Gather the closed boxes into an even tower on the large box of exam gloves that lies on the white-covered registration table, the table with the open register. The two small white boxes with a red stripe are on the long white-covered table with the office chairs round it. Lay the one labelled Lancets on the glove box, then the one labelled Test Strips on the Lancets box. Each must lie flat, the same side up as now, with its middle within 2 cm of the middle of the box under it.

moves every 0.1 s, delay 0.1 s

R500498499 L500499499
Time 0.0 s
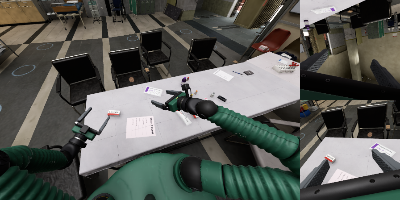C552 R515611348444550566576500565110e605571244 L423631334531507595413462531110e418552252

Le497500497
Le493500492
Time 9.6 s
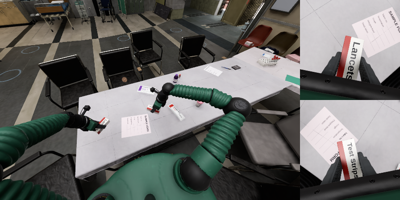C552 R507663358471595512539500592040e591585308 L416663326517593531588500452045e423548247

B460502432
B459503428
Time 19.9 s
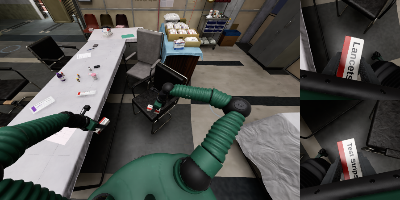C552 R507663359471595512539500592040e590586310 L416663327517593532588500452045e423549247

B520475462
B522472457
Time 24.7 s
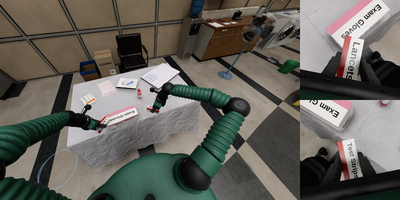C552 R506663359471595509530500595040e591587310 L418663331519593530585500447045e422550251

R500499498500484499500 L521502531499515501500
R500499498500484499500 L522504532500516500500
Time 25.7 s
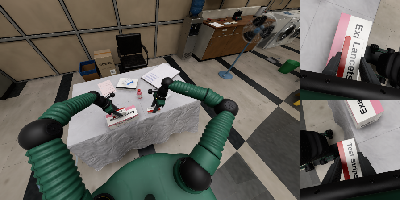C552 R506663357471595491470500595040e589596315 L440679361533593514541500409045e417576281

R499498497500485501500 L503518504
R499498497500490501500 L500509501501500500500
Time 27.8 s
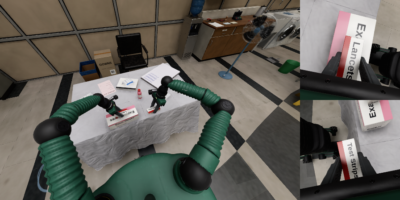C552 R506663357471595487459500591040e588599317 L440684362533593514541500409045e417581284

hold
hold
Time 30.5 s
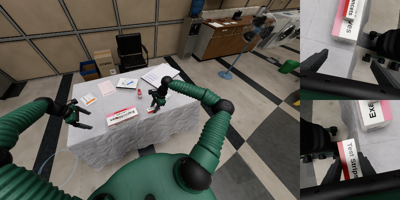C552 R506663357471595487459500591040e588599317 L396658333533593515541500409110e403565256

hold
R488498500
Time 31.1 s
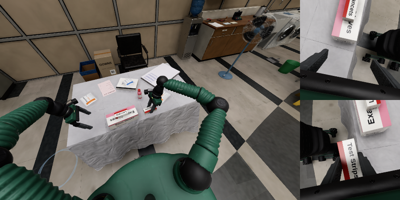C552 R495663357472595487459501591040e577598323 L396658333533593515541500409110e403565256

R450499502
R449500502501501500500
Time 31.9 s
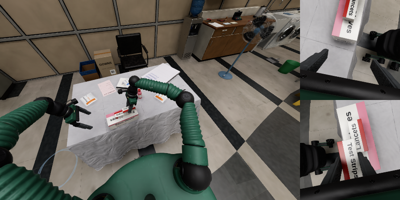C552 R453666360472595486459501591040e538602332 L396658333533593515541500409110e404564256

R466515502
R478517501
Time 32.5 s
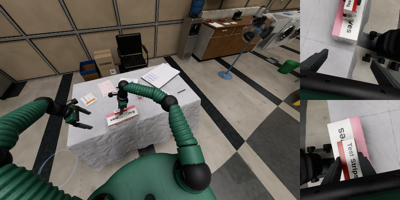C552 R439675361472595488460500592040e528607331 L396658333533593515541500409110e404564256

hold
L501499499
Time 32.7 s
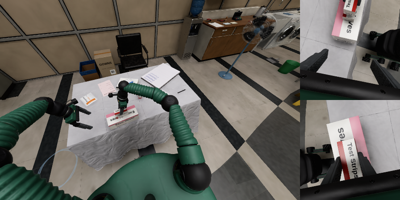C552 R439675361471595488460500592040e528607331 L396658333533593515541500409110e404564256

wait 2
R503499499
hold
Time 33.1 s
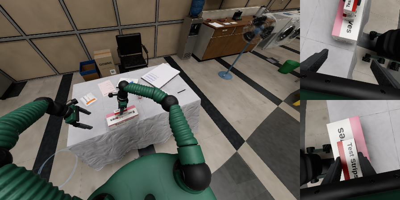C552 R439675361471595488460500592040e528607331 L396658333533593515541500409110e404565256

hold
hold
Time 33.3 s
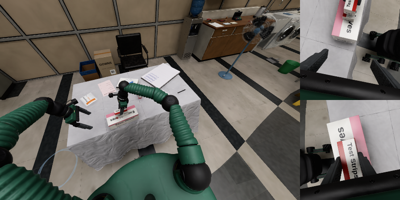C552 R440675361471595488460500592040e528607332 L396658333533593515541500409110e404565256

hold
R501500500
R501502500
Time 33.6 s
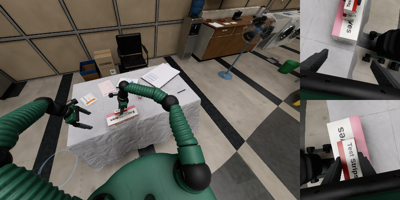C552 R440675361471595488460500592040e528607331 L396658333533593515541500409110e404565256

R501503500
R502503499
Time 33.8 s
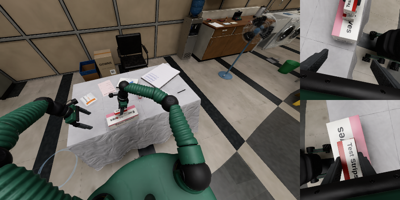C552 R440676361472595488460500592040e528608332 L396658333533593515541500409110e404565256

R502503499
R502504499
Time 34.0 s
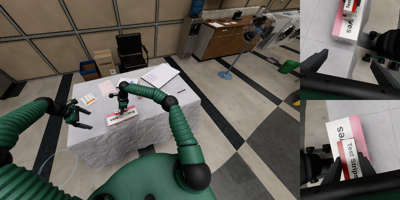C552 R440677361471595488460500592040e528608332 L396658333533593515541500409110e404565256

R501504499
R501498499
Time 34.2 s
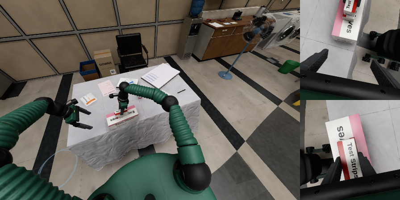C552 R440678362471595488460500592040e528608332 L396658333533593515541500409110e404565256

hold
hold
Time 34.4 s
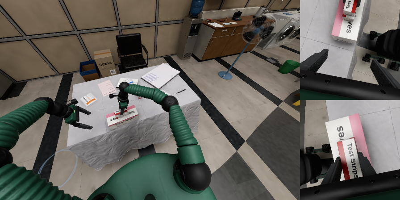C552 R440677361471595488460500592040e528608332 L396658333533593515541500409110e404565256

hold
hold
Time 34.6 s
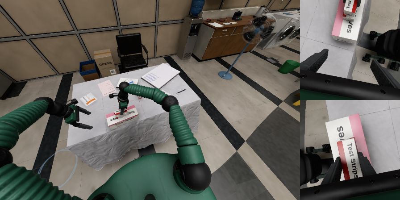C552 R440677361471595488460500592040e528608332 L396658333533593515541500409110e404565256

hold
R501499500500500500531
hold
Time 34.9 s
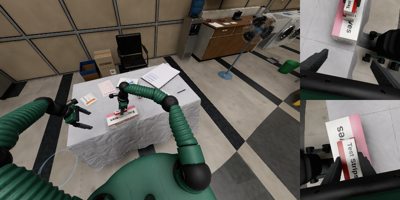C552 R440677361472595488460500592041e528608332 L396658333533593515541500409110e404565256

R502498499
hold
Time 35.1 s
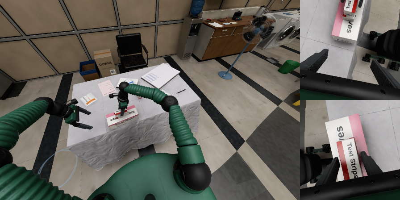C552 R440678361472595488460500592071e528608332 L396658333533593515541500409110e404565256

hold
hold
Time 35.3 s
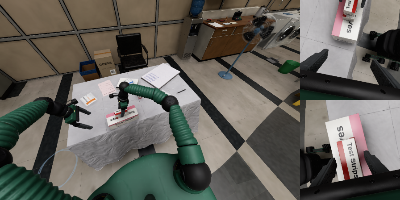C552 R440677361472595488460500592071e528608332 L396658333533593515541500409110e404565256

R504490500500499500539
R511476502
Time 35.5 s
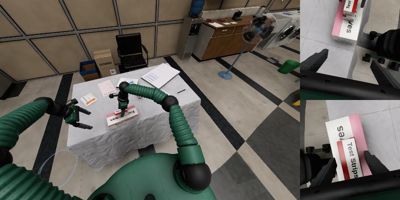C552 R440677361472595488460500592071e528607332 L396658333533593515541500409110e404565256

R520465503
R529462503
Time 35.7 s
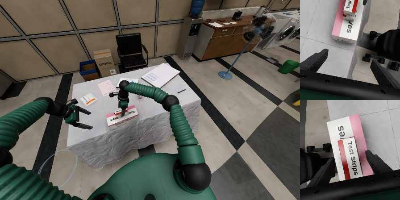C552 R443671362472595488459500591094e532604332 L396658333533593515541500409110e404564256

R535464501
R541468500499500500500
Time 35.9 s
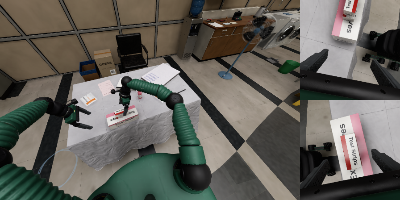C552 R449664363472595488460499591110e539599332 L396658333533593515541500409110e404565256

R544474499
R547479498
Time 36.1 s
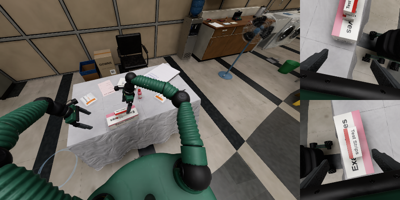C552 R457657363471595488460499592110e547596331 L396658333533593515541500409110e404565256

R547483497
R545487497
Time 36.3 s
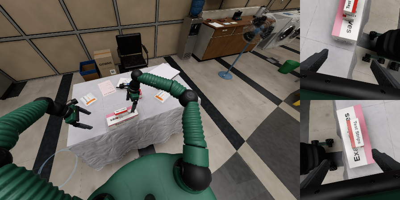C552 R467654362471595488460499592110e556594329 L396658333533593515541500409110e404565256

R533492497
R516496498
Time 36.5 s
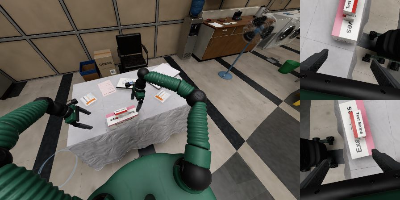C552 R475651362471595488460499592110e562593328 L396658333533593515541500409110e403565256

hold
R500499499
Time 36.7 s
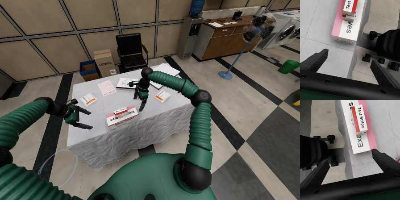C552 R477651362471595488460500591110e562593327 L396658333533593515541500409110e403565256

hold
hold
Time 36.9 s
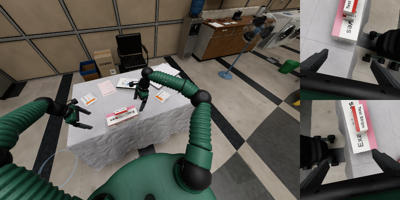C552 R478651362472595487460500591110e563593327 L396658333533593515541500409110e403565256

hold
hold
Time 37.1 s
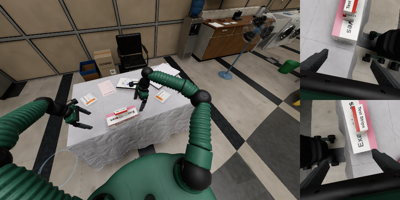C552 R478651362472595487460500591110e562593327 L396658333533593515541500409110e403565256

R501499499
hold
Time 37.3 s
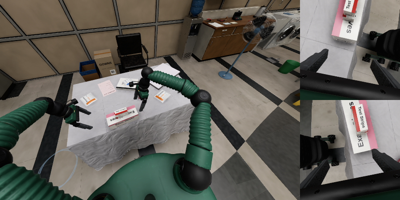C552 R478651362472595487460500591110e562593327 L396658333533593515541500409110e403565256

hold
hold
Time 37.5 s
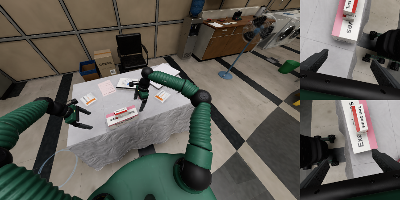C552 R478651362472595487460500591110e563593327 L396658333533593515541500409110e403565256

hold
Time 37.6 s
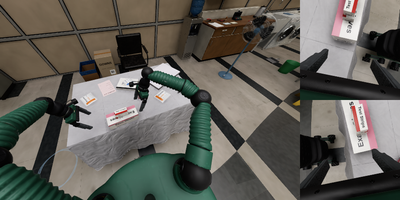C552 R478651362472595487460500591110e563593327 L396658333533593515541500409110e403565256

hold
hold
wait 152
done
